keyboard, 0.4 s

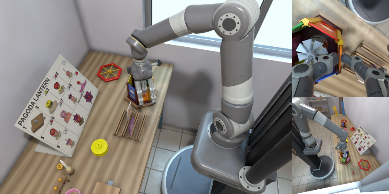R -36 827 691, 3 100 -5, 25 -6 -97, 1, tips 0 -14 175, 30 100 175, 0 10 178, -30 94 176. Base. Camera 970, -2 79 61, 100 2 0

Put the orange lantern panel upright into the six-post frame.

> a7 r36 w5 e7 j1 z18 thumb 0 -12 0 index 0 11 -7 middle 0 13 0 ring 0 13 -7
